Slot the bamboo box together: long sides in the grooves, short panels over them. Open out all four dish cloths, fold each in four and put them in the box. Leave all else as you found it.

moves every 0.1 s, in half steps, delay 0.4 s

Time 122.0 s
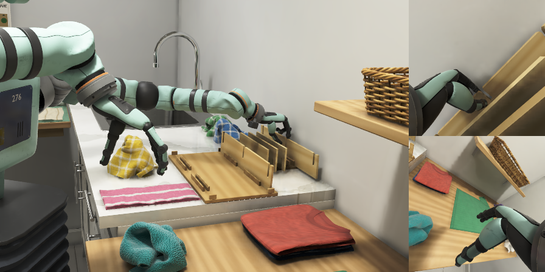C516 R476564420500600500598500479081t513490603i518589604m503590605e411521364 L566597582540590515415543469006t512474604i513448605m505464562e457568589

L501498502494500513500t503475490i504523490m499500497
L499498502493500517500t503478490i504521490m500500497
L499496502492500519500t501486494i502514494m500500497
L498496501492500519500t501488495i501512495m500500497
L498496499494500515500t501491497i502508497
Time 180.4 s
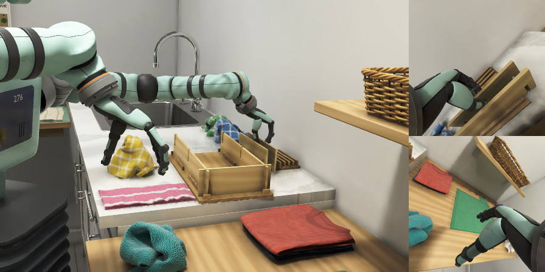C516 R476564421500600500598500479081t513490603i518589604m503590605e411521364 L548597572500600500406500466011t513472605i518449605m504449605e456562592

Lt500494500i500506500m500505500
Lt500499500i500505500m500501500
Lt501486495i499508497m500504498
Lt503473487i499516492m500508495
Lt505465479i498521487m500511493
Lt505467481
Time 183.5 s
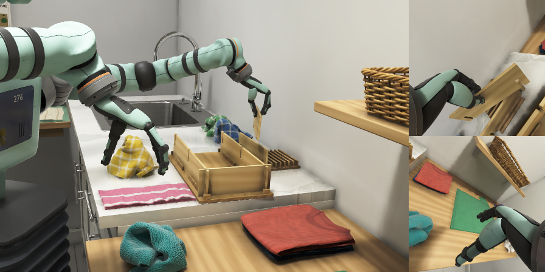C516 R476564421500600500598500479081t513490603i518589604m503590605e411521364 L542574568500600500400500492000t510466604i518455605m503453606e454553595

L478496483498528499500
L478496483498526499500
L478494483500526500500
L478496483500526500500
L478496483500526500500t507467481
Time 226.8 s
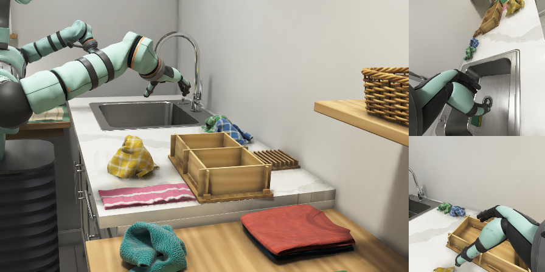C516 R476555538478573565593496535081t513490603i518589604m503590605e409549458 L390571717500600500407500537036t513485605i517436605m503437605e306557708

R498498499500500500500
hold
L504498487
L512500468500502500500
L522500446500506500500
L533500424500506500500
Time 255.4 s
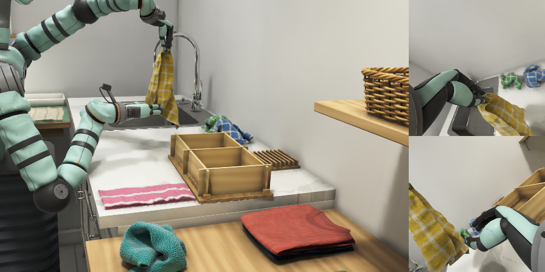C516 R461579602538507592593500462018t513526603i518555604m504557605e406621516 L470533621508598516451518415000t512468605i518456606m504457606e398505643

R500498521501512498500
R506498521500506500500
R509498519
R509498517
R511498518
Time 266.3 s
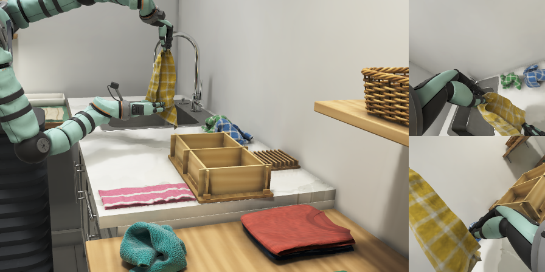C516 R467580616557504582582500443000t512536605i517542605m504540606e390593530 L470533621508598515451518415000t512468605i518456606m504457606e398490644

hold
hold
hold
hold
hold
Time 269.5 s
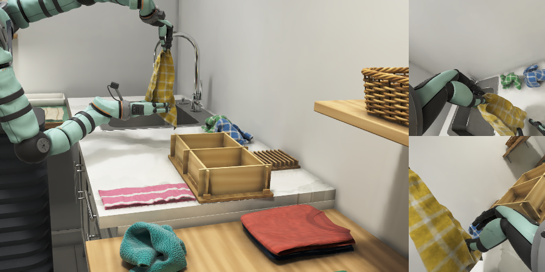C516 R467580616557504582582500443032t513517605i518562606m503561605e390593530 L470533621508598515451518415000t512468605i518456606m504457606e398490644

hold
hold
hold
hold
hold
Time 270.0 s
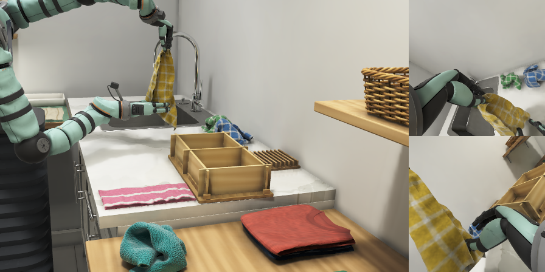C516 R467580616557504582582500443032t513517605i518562606m503561605e390593530 L470533621508598515451518415000t512468605i518456606m504457606e398490644

hold
hold
hold
hold
hold
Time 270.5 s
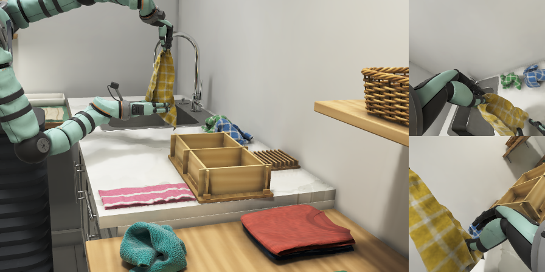C516 R467580616557504582582500443032t513517605i518562606m503561605e390593530 L470533621508598515451518415000t512468605i518456606m504457606e398490644

R492498498
R487498496
R481496494
R474496495
R478496496
R484498497
R490498497
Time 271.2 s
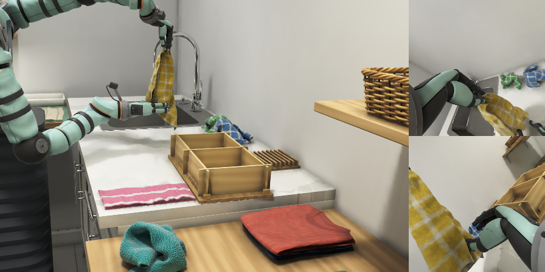C516 R465580615557504582582500443032t513517605i518562606m503561605e388594529 L470533621508598515451518415000t512468605i518456606m504457606e398490644

hold
hold
hold
hold
hold
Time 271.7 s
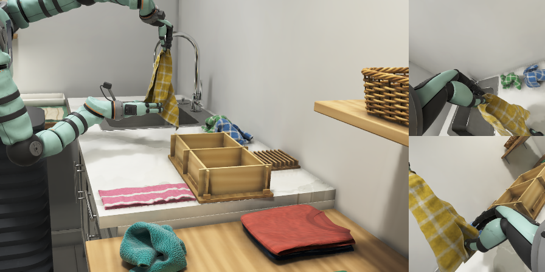C516 R461580614557504582582500443032t513517605i518562606m503561605e385595528 L470533621508598515451518415000t512468605i518456606m504457606e398490644

hold
hold
hold
hold
hold
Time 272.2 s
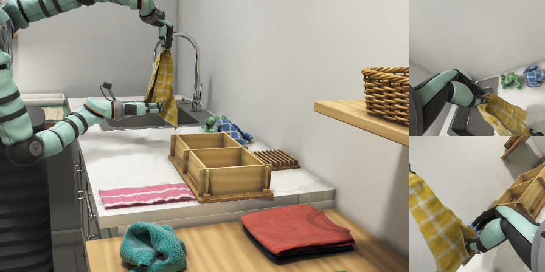C516 R461580614557504582582500443032t513517605i518562606m503561605e385595528 L470533621508598515451518415000t512468605i518456606m504457606e398490644

hold
hold
hold
hold
hold
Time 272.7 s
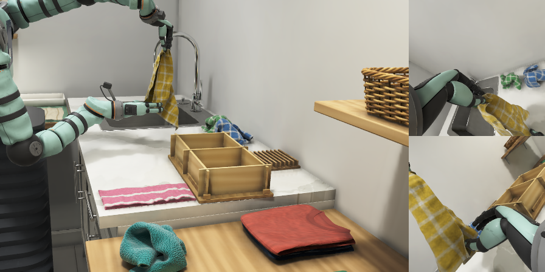C516 R461580614557504582582500443032t513517605i518562606m503561605e385595528 L470533621508598515451518415000t512468605i518456606m504457606e398490644

hold
hold
hold
hold
hold
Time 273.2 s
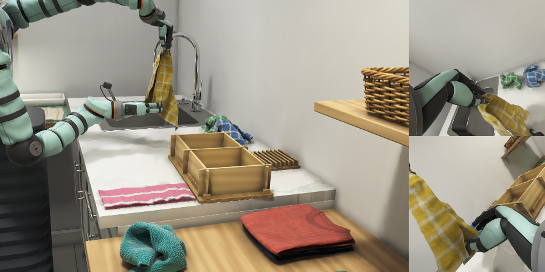C516 R461580614557504582582500443032t513517605i518562606m503561605e385595528 L470533621508598515451518415000t512468605i518456606m504457606e398490644

hold
hold
R493496489500496500500
R488496478500490500500
R482494463500484500500 L496496499
R478492456498480499500
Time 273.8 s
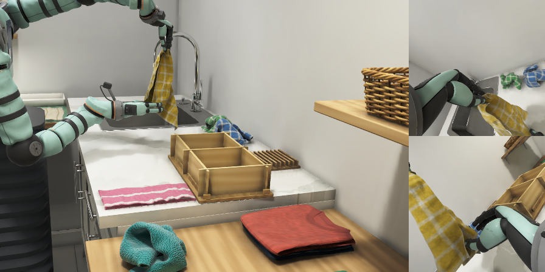C516 R461580614557504582582500443032t513517605i518562606m503561605e385595528 L470533621508598515451518415000t512468605i518456606m504457606e398490644

R478490460498478501500e494498436 L496496499500506500500
R486492471499480502500e493496454 L496494501500514500500
R496492484500482500500e506494464 L493494504500522500500
R504492495501484498500e518490474 L492492506500528500500
R504492499498484499500e521490477 L493492504500530500500
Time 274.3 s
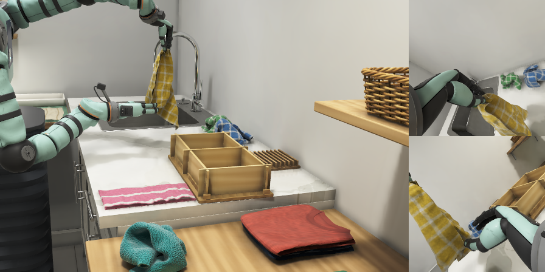C516 R456579605544505590590500456032t513517605i518562606m503561605e384595513 L470533621509598515449518416000t512468605i518456606m504457606e398490645

R504492499498484499500e525488478 L493492502500530500500
R505492497500484500500e527486479 L493494502500532500500
R505490497500484500500e527484479 L493494502498532499500
R505490497500484500500e527482479 L493492502498530499500
R505492497498484499500e530482477 L493492502500530500500
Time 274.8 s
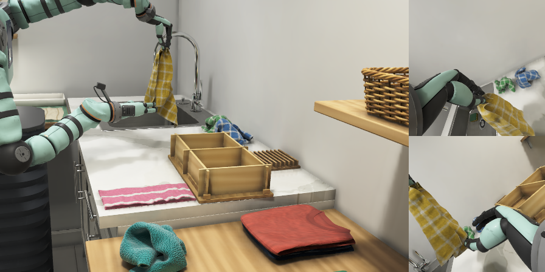C516 R457578603529506596596500471032t513517605i518562606m503561605e388592505 L469532621512598513429518432000t512468605i518456606m504457606e396491655

R504492499498484499500 L493492502500532500500
R504492499500484500500 L493494504500532500500
R505492497500484500500 L493492504500530500500
R505492497498486499500 L493492502500530500500
R505492497498486499500 L493494502498530499500
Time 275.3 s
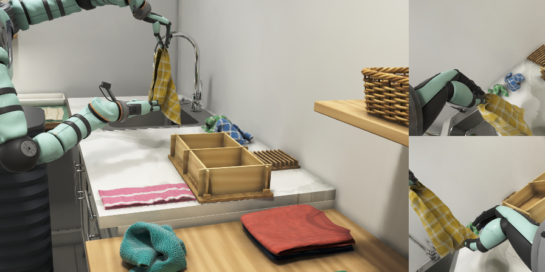C516 R458576602513506599599500487032t513517605i518562606m503561605e396587498 L468531622516598508412518456000t512468605i518456606m504457606e392494666

R504490499500484500500 L493494502498530499500
R504492499500484500500 L493492502500532500500
R505492497498484499500 L493492504499532502500
R504490499498484499500 L493492502499530502500
R505492497500484500500 L493492502500530500500
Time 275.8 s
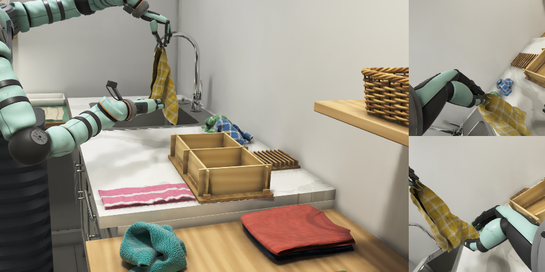C516 R460574602499507600600500501032t513517605i518562606m503561605e405579492 L467529622518598503403518484000t512468605i518456606m504457606e389499675

R505492497500484500500 L493494502498532499500
R505490497498484499500 L493494502498532499500
R504490499498484499500 L493492504500530500500
R504492499500484500500 L493492502500530500500
R504492499500484500500 L493492502500530500500
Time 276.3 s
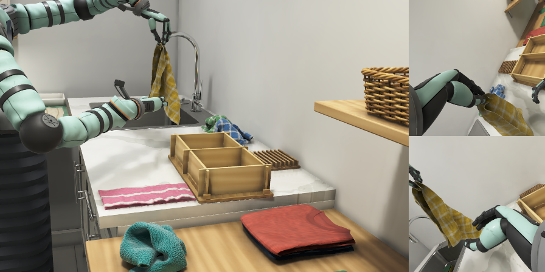C516 R461573601484507598599500516032t513517605i518562606m503561605e414570488 L466528622517598498402517514000t512468605i518456606m504457606e386504681

R505492497498486499500 L493494502500530500500
R502492499498488499500 L495494503500526500500
R502494499500492500500 L496494501500518500500
R501494498500496500500
R498496499 L496496501498502499500
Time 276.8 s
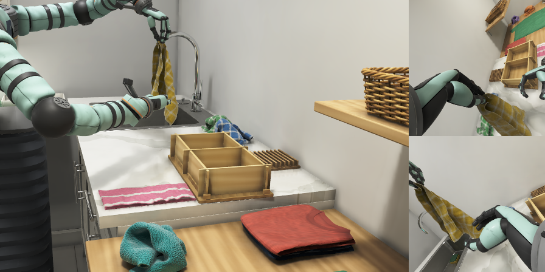C516 R463571600469508595595500531032t513517605i518562606m503561605e421561487 L464527623516598493411517541000t512468605i518456606m504457606e384508684

hold
hold
hold
hold
L498498499
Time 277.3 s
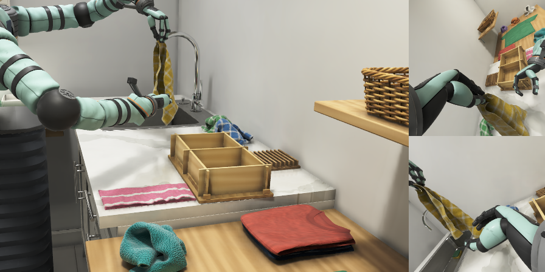C516 R463571600465508593594500535032t513517605i518562606m503561605e423558487 L464526623515598491414518549000t512468605i518456606m504457606e384510684

hold
hold
hold
hold
hold
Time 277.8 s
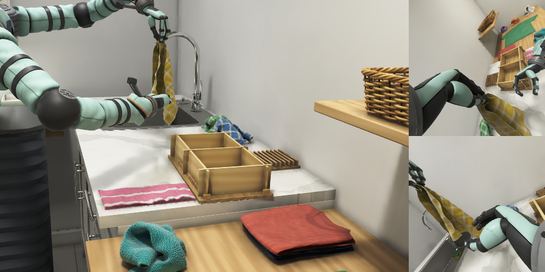C516 R463571600465508594594500535032t513517605i518562606m503561605e423558487 L464527623515598491414518549000t512468605i518456606m504457606e384510684

hold
hold
hold
hold
hold
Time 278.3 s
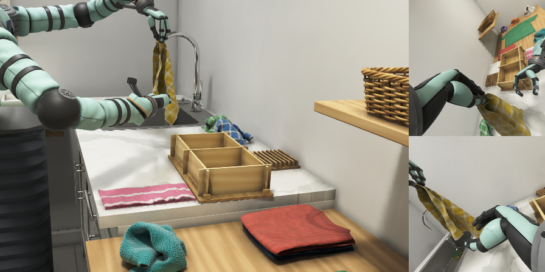C516 R463571600466508594594500535032t513517605i518562606m503561605e423558487 L464527623515598491414518548000t512468605i518456606m504457606e384510684

hold
hold
hold
hold
hold
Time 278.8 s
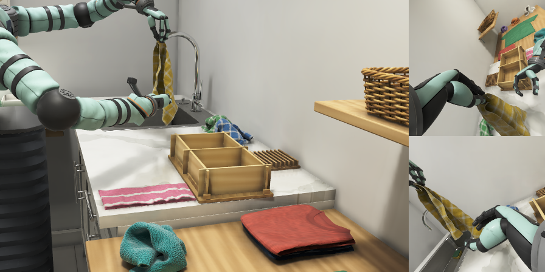C516 R463571600466508594594500535032t513517605i518562606m503561605e423558487 L464527623515598491414518548000t512468605i518456606m504457606e384510684

hold
hold
hold
hold
hold
hold
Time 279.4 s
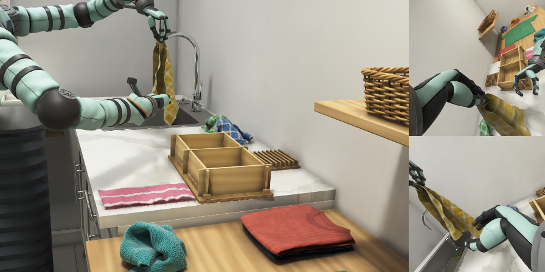C516 R463571600466508594594500535032t513517605i518562606m503561605e423558487 L464527623515598491414518548000t512468605i518456606m504457606e384510684

R499498512500498500500t500504500i500496500m500497500
R499500525502496501500t500503500i500497500m500499500
R501500538504496501500t500507499i500495499m500498500
R503500547504496501500t500501500i500498500
R504502549504496501500t500504499i500496499
R502500549504496501500t500500501i500499500m500498500
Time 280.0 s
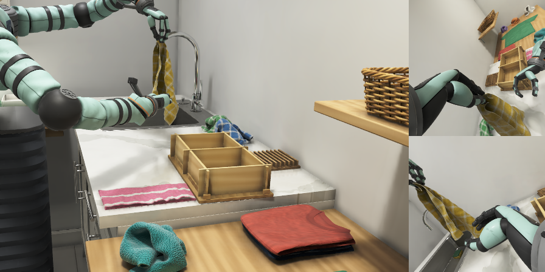C516 R463571603464507593593500536027t513520605i518559606m503560605e424558489 L464527623515598491414518548000t512468605i518456606m504457606e384510684

R497500539t500502500i500498500m500499500
R492498529502500501500t500505499i500496499m500498499
R489498524t500499500i500501500m500499500
R489498524500500500500
R489498524
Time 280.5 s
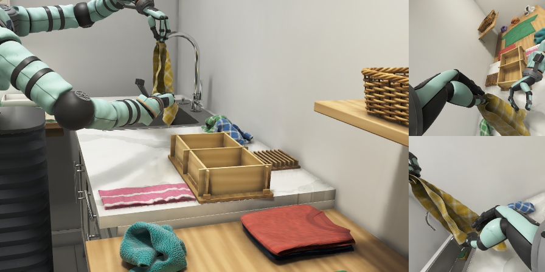C516 R465572615460504592592500540021t513523605i518556605m503558605e428561501 L464527623515598491414518548000t512468605i518456606m504457606e384510684

R489498522
R491498516
R493496510
R496496505
hold
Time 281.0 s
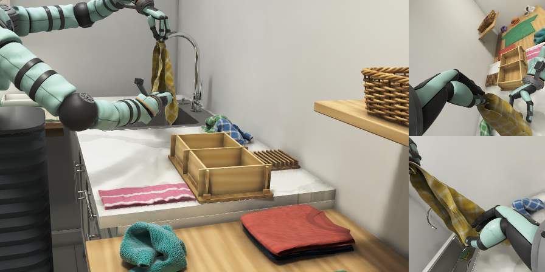C516 R462573622460503592592500540022t513523604i518556605m503557605e428563507 L464527623515598491414518548000t512468605i518456606m504457606e384510684

hold
hold
hold
hold
hold
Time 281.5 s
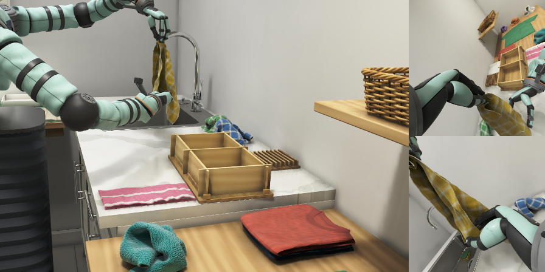C516 R462573623460503592592500540022t513522604i518556605m503557605e428564508 L464527623515598491414518548000t512468605i518456606m504457606e384510684

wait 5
Rt500505500i500496500m500495500
hold
Rt500505500i500495500m500495500
Rt500505500i500495500m500495500
Rt500504500i500495500m500495500
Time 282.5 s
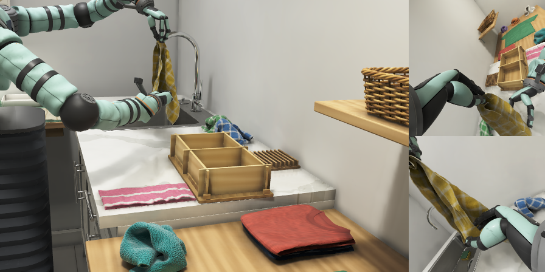C516 R462573623460503592592500540020t513523605i518556605m503556605e428564508 L464527623515598491414518548000t512468605i518456606m504457606e384510684

Rt500504500i500495500m500495500
Rt500505500i500495500m500495500
Rt500505500i500495500m500495500
Rt500505500i500495500m500495500
Rt500506500i500494499m500494500
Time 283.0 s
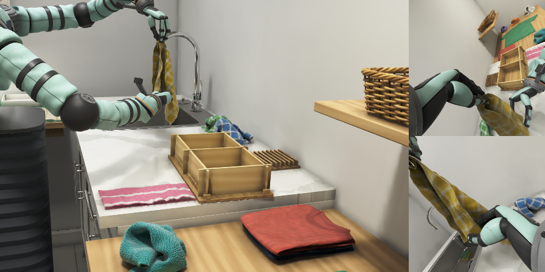C516 R462573623460503592592500540005t513530605i518548605m503548605e428564508 L464527623515598491414518548000t512468605i518456606m504457606e384510684

Rt500507499i500493498m500494499
Ri499495499m500498499
Rt500511497i499493498m500497498
Rt501515495i498490496m501495497
hold
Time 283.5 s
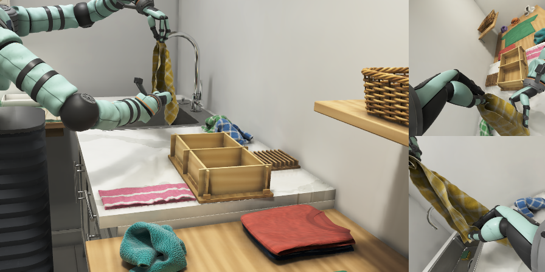C516 R462573623460503592592500540000t513533606i519544606m503542606e428564508 L464527623515598491414518548000t512468605i518456606m504457606e384510684

hold
hold
hold
hold
hold
hold
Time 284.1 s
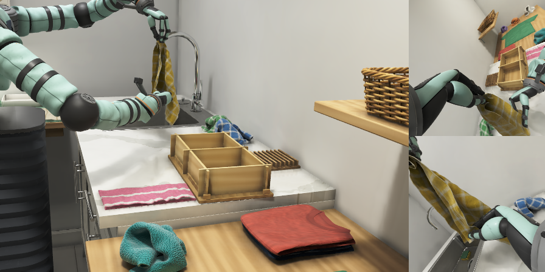C516 R462573623460503592592500540000t513534606i517544606m504542606e428564508 L464527623515598491414518548000t512468605i518456606m504457606e384510684

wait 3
R506494493495500496500 L498498506500498500500
R514492487487502494500 L503498511500494500500
R524488482480504490500 L507500519500490500500
R534484477475506486500 L508500523499488498500
R537484473473506486500 L507500525499488498500
R535484475473506486500 L507500527498486499500
R532482478473504486500 L509502526496486499500
R531478480473504486500 L509504526497486497500
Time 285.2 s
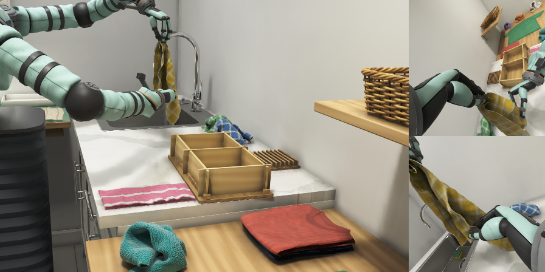C516 R468571620464519591593499537000t513534606i517544606m504542606e434552504 L466527627516598491411518543000t512468605i518456606m504457606e383510685

R528476483473506486500 L507506525499486498500
R525476486473506486500 L507508525498488499500
R522474488473504484500 L509508528498488499500
R522474490472504483500 L509508528499486498500
R521474492471504485500 L507508525499486498500
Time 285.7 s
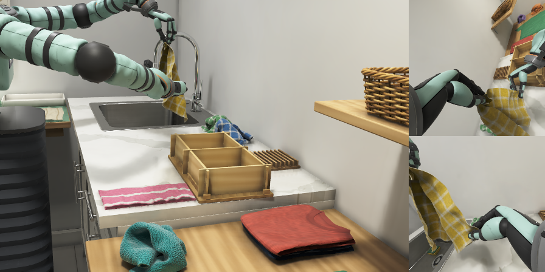C516 R477568613473545585594496533000t513534606i517544606m504541606e441528503 L470529634519598491407520530000t512468605i518456606m504457606e382511687

R520472496473504484500 L507510525499486498500
R517470499473504484500 L507512525499486498500
R516470501473504484500 L508514523499488498500
R518468503473504484500 L509514526499488498500
R518468503473504484500 L509514526499486498500
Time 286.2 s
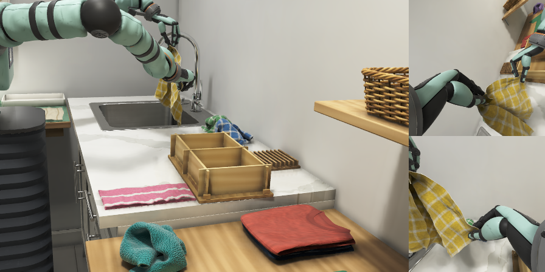C516 R485562610484569571595490531000t513534606i517544606m504541606e442503511 L473532641521597492404522518000t512468605i518456606m504457606e381513688

R515470506474504482500e474440565 L509516526498486499500
R514470510474504482500e472450567 L507518525496486499500
R511470514473502484500e465452575 L508518523499486498500
R509470517474502482500e459456584 L509520526499488498500
R509470519474502482500e456464587 L509520526499488498500
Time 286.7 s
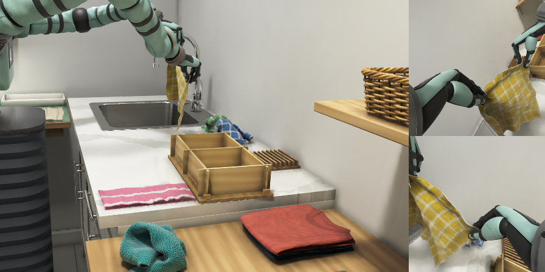C516 R491555610499585552594483530000t513534606i517544606m504541606e436483527 L476537649523597492403523505000t512468605i518456606m504457606e380515689

R509470519474502482500e455476581 L508520523499486498500
R506476514479502486500e468490557 L505516518499488498500
R504482507486502490500e484498533 L503510511501492498500
R502490501493502494500e495502515 L501502502
Re500504506 L501500498
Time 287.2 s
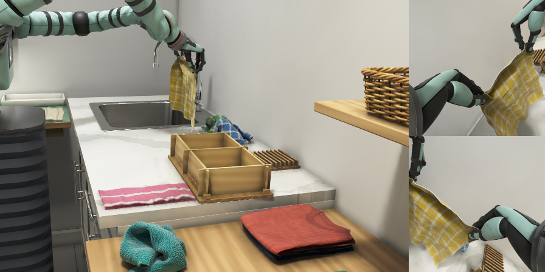C516 R495547615514595530591476534000t513534606i517544606m504541606e426472547 L480543656526596493404525492000t512467605i518456606m504457606e380519689

hold
R497498497500500500500
hold
hold
hold
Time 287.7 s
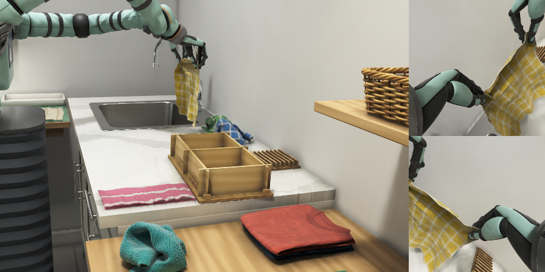C516 R496546616519595523590474535000t513534606i517544606m504541606e424471551 L481546658527596494404526489000t512467605i518456606m504457606e380520689

hold
R498498493 L499494496
R496498493 L500494494
hold
hold
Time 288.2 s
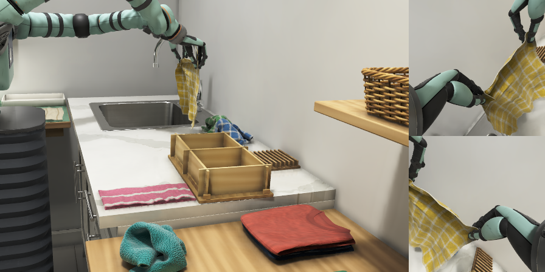C516 R496545616519596523590474535000t513534606i517544606m504541606e423471551 L481545658527596494404526489000t512467605i518456606m504457606e380520689

R497498497
hold
hold
hold
hold
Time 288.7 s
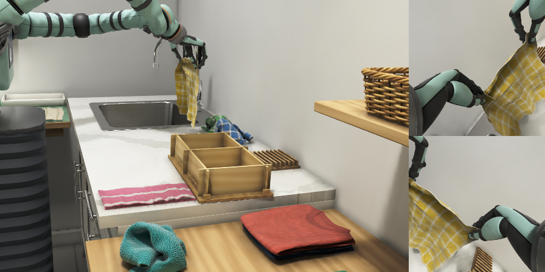C516 R496545616519596523590474535000t513534606i517544606m504541606e424471551 L481545657527596494404526489000t512467605i518456606m504457606e380520689

hold
hold
hold
hold
hold
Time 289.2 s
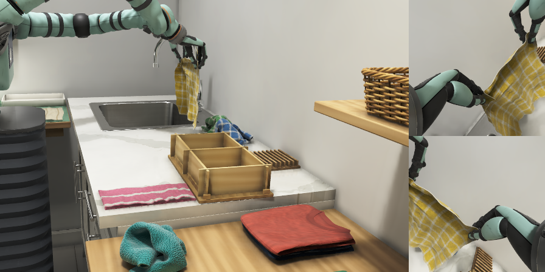C516 R496546616519596523590474535000t513534606i517544606m504541606e424471551 L481545657527596494404526489000t512467605i518456606m504457606e380520689

hold
hold
hold
hold
hold
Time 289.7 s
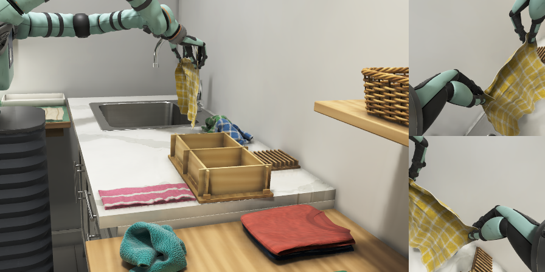C516 R496546616519596523590474535000t513534606i517544606m504541606e424471551 L481545657527596494404526489000t512467605i518456606m504457606e380520689

R500510494 L499508496
R503522490e525524486 L502522494
R508534488e536536477 L508534494
R510544486e541546473 L509542492
R503544484e539546466 L499542489
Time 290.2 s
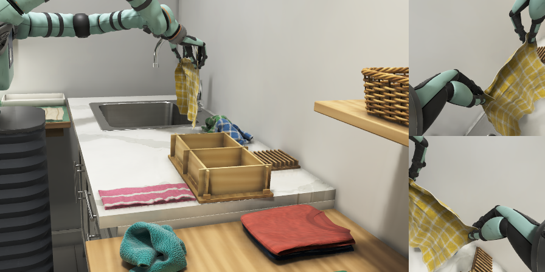C516 R496547615519596523590474535000t513534606i517544606m504541606e424472550 L481546657527596494404526489000t512467605i518456606m504457606e380520689

R489538482e534540462 L487536488501500498500
R471528479501500498500e528530456 L469528485499500496500
R456520479501500496500e519520458 L455520483
R450518479504500495500e512514466 L449518483501500496500
R450520479 L449518483501500496500
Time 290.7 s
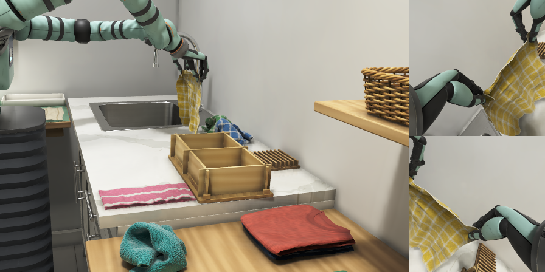C516 R497558612519596523590474535000t513534606i517544606m504541606e434482541 L482558655527596494404526489000t512467605i518456606m504457606e380527688

R452520480501500498500 L451520481501500496500
R452524480501500496500e514524475 L453522484
R454528480e517534470 L453528484501500498500
R454536480501500496500 L453536482501498496500
R452542480 L453540482501498496500
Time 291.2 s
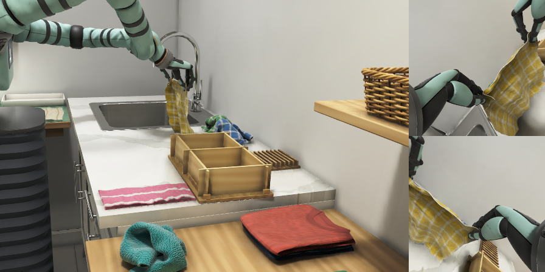C516 R485564607522594524589470534000t513534606i517544606m504541606e437485532 L469564650531595495405531489000t512467605i518456606m504457606e373532694

R451544481503500497500e517556484 L453542484501500496500
R453544484503502497500e517560486 L452544486
R453544482501502496500e514560487 L452544486501500498500
R453544482501500496500e513564485 L455544485501500496500e481520501
R453544482e509570482 L455544485499500496500e471534500
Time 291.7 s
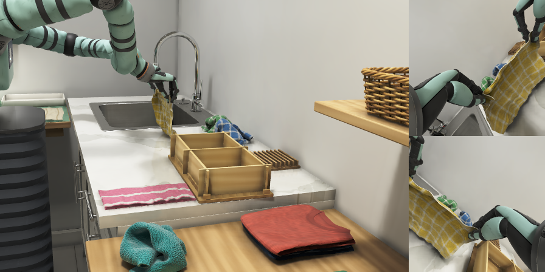C516 R472575603526593526588466533000t513534606i517544606m504541606e441496525 L457574646535594495407534488000t512467605i518456606m504457606e365541696

R455546483501500496500e507580477 L453542484499500496500e464546496
R453546482e502590473 L453542484501500496500e466542494
R453544482503500497500e496592472 L453542484501500496500e466538494
R453546482503500497500e490594472 L453546484501498496500e467538492
R453544482501500496500e484588477 L455544485501498496500
